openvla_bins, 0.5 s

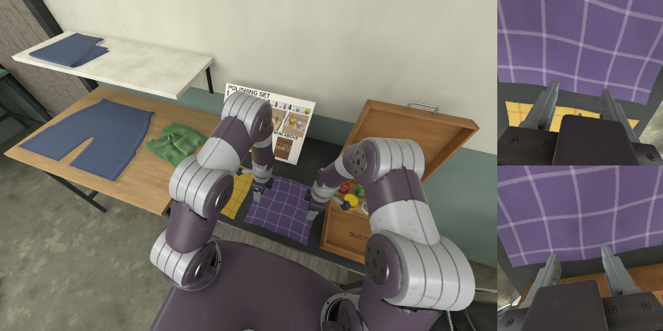R 252 177 800, 0 60 80, 37 -74 56, 60. L 49 114 846, 0 60 80, -37 74 -56, 60. Base. Head 21 54. Camera 795, 0 -59 -81

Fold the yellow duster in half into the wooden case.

128 144 148 128 127 127 163 128 144 148 128 128 127 162 128 128 128 128 128
